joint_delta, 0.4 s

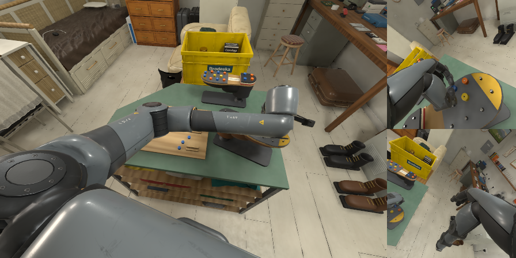R joints 61 91 -13 111 92 -99 38, 505 -335 1282, 0 0 -100, 100 0 0, 96, tips 17 -13 122, 29 106 123, 6 107 125, -18 107 121. L joints 60 18 -64 94 26 -85 72, 578 -112 908, 0 0 -100, -99 14 0, 0, tips 17 -34 108, 25 -56 110, 6 -44 75, -13 -40 67. Torso joints 620. Base. Head 21 53. Camera 120 27 1367, 57 22 -79, 36 -93 0

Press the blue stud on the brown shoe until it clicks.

R502497497498498500499500 L496497495491495509501501t501497499i500505498m500500500r500500500 B500500500
